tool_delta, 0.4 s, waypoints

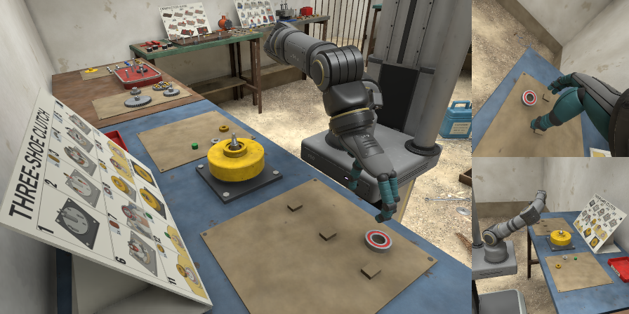R 191 319 344, 1 100 1, 26 1 -96, 66, tips 13 0 105, 20 78 106, 5 79 106. Base. Camera 405, -4 54 84, 100 8 0

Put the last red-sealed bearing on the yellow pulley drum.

R516528532499499499499t500500500i500501500m500501500
